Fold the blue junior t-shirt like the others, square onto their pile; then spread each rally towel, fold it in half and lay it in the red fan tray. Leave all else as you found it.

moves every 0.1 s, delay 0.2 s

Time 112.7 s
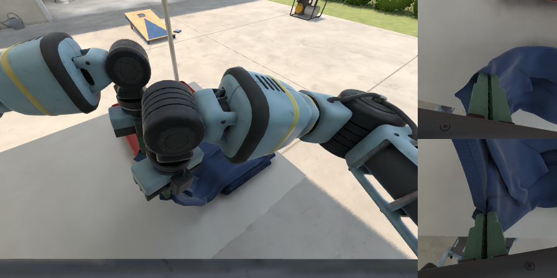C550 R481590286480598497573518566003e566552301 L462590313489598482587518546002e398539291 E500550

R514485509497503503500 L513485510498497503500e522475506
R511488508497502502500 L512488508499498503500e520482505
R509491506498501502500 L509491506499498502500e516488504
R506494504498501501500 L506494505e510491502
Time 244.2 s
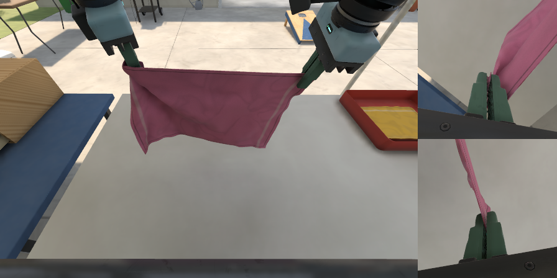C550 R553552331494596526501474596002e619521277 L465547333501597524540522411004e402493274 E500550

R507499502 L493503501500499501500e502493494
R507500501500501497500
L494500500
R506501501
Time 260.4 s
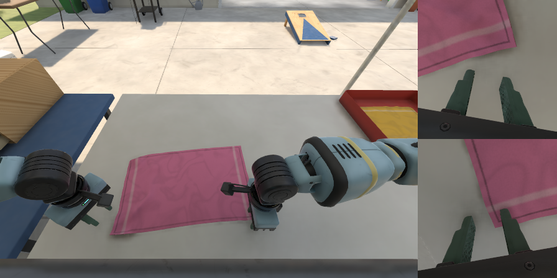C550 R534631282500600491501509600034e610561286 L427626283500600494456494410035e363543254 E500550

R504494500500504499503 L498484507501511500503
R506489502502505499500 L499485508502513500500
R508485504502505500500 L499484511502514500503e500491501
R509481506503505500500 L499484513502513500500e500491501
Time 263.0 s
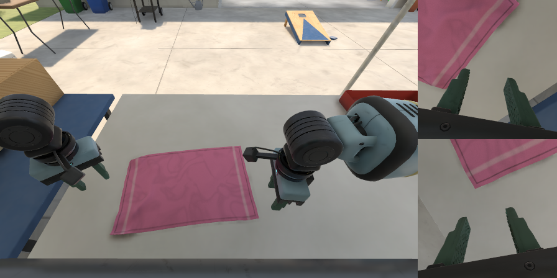C550 R545609290501600493513507599048e620547281 L427604298499600500416499446047e365534256 E500550

R491501518501486500500e488497510 L516503495500504500500
R490501520501484500500e486496511 L517503494500504500500e509495513
R488500521501483501500 L518504494500505500500e510494515
R487500521501483501500 L520504494500505500500
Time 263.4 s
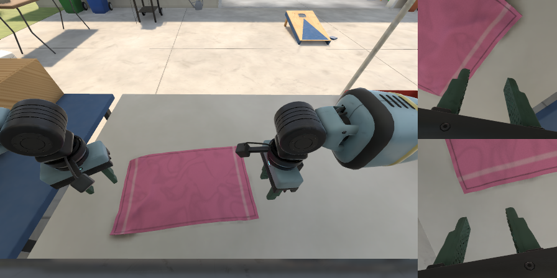C550 R541609297502600494492506600048e616546283 L434605296499600500413499450047e367534260 E500550

R486501521501483501500 L520505493500505500500
R485502521501483500500 L520505494500505500500
R483501520501483500500 L519505494500505499500
R482501519501483501500 L519505494500505499500
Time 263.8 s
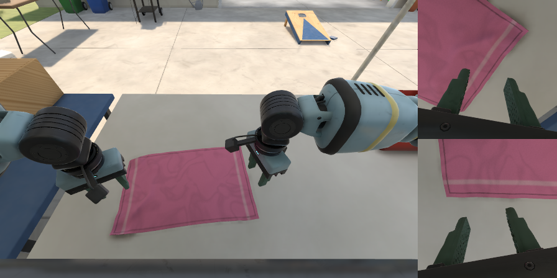C550 R536609307502600496467504594048e610546288 L442607293499600500410499457047e372532267 E500550

R482501519501483501500 L520506494500505500500
R482502519501483501500 L520506495500505500500
R481502519501483501500 L520506495500505500500e516498517
R480502518501483501500 L520506495500505500500
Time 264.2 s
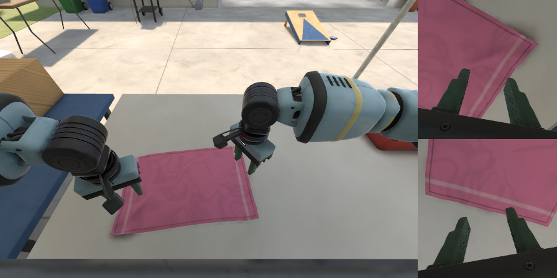C550 R528610315502600497444503583048e601546293 L451609290499600500407499464047e378532275 E500550

R479502517501483500500 L520506495500505500500
R479503517501482500500 L519507495499504500500
R478502517501482501500 L519506496500505500500
R477502516501483501500 L521506496500505500500
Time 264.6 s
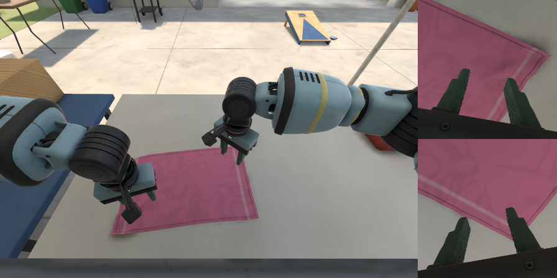C550 R521611322502600498427502568048e592547297 L458612289499600500405499470047e386533282 E500550

R475503516501483501500e473499506 L522506495500505499500
R470505517501483501500 L523506495500505499500
R464506518500483500500 L524506495500504500500e528500516
R461508517500483500500 L526506495500504500500e529500516
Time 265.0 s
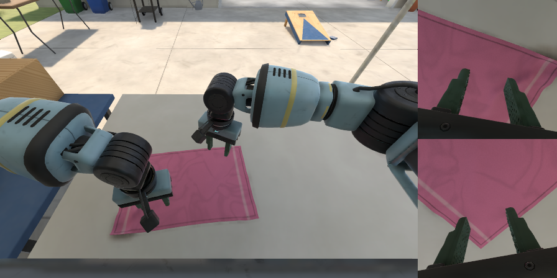C550 R509612330501600500410501543048e580548300 L468615286499600500402499478047e395535289 E500550

R460510516500483500500 L525507496500505500500
R462511515501483501500 L523507496500505500500
R466513513501483501500 L520508496500505500500
R474514510500484500500 L516510497500504499500
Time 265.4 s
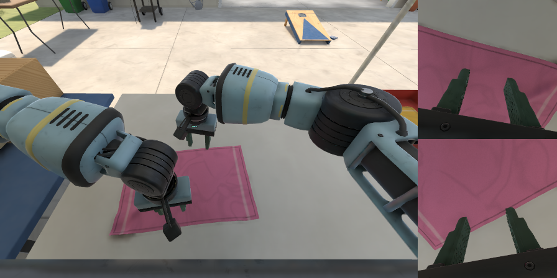C550 R493615337501600499402501519048e561550301 L479617284499600500401499485047e407535295 E500550

R482515507500486500500 L511511499500504499500
R490516504501490500500e484506494 L505513500500503500500
R497516501501494500500e493505496 L502514500
R500516501501497500500 L500515500
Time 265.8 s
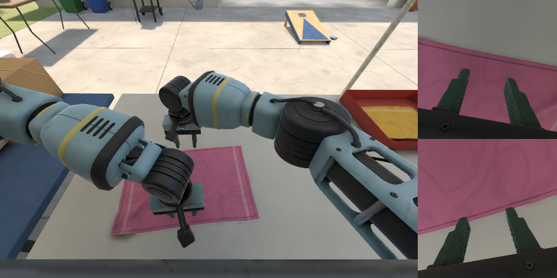C550 R483622341501600499400501496048e545554298 L485621283499600500400499491047e415539298 E500550

R500517500 L500516500
R499513500 L500513500
R500509500 L500510500
R500505500
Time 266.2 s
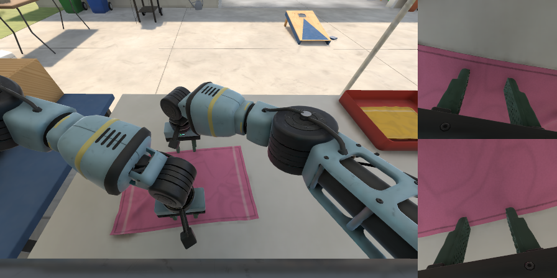C550 R482628342501600500400501492048e542558297 L485628283499600500400499492047e416543299 E500550

hold
L500500500
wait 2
R500503500 L500502500
R500505499 L500505500
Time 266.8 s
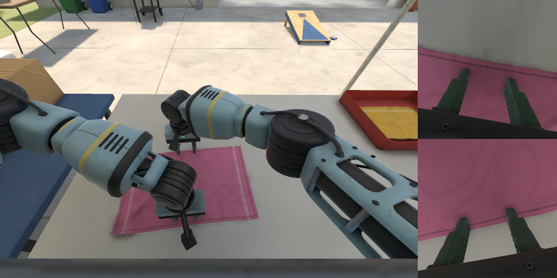C550 R482631342501600500400501492048e542560296 L485631283499600500400499492047e417545299 E500550

R499507499 L500507500
R499507500 L500506500
R499507500 L500506500
R500507499 L500506500
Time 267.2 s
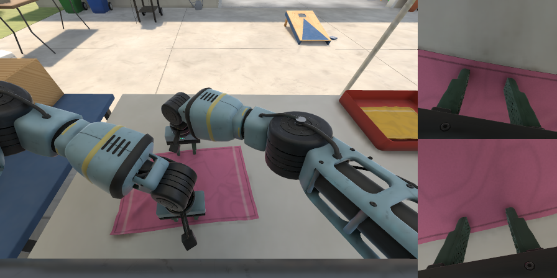C550 R482633342501600500400501492048e541561296 L485633283499600500400499492047e417547299 E500550

R500505499 L500505500
R500505499499500500497
hold
R501504500 L500503500
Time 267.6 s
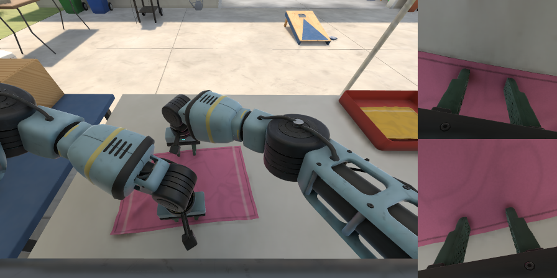C550 R482634342501600501400501492048e541562296 L486634284500600500400500492046e417548299 E500550

R501503500 L500502500
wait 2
R501503500500500500490 L500502500500500500490
R501503500500500500490 L500502500500500500490
R501502500500500500496 L500502500500500500490
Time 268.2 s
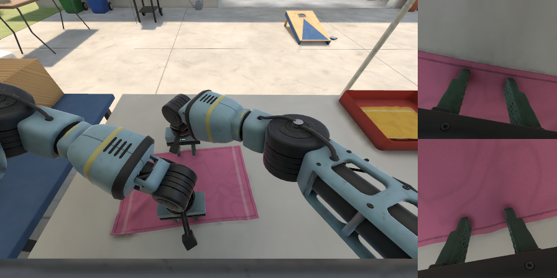C550 R482634342501600500400501492045e540562296 L486634284500600500400500492046e417548299 E500550

R500503500500500500503
R500503500500500500490 L499502500500500500490
L499502500500500501490
L499502500500500501503
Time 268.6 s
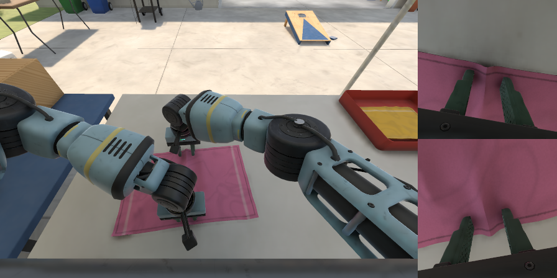C550 R482634342500600500400500492037e541562296 L486634284500600500400500492029e417548299 E500550

hold
R500502500499500500490 L499503500500500500490
R500502500499500500490
R500503500 L500502500
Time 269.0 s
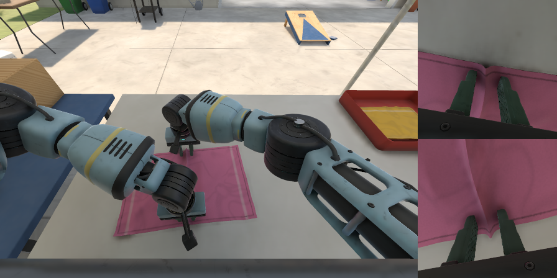C550 R482634342500600500400500492021e541562296 L486634284499600500400499492029e417548299 E500550

hold
R500503500500500499491 L499502500500500500491
hold
R500503500500500500500 L499503500499500500497
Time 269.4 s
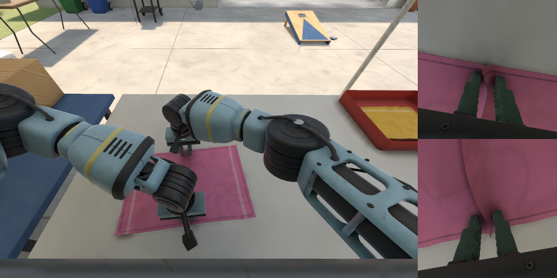C550 R482634342500600500400500492018e541562296 L486634284499600500400499491019e417548299 E500550

hold
R501503500500500500495
L499502500
hold
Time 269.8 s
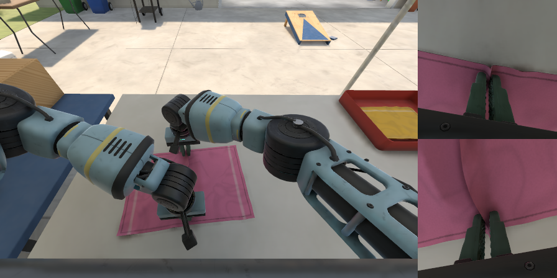C550 R482634342501600500400501492008e540562295 L486634284500600500400500492006e417548299 E500550

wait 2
R501502500499500500490
L499503500
R500503500
hold
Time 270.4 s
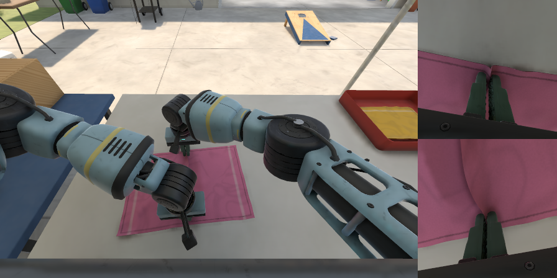C550 R482634342500600500400500492002e541562296 L486634284500600500400500492006e417548299 E500550

L499502500
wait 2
L500503500
hold
L499502500
hold
L499503500500500500495
hold
L499502500
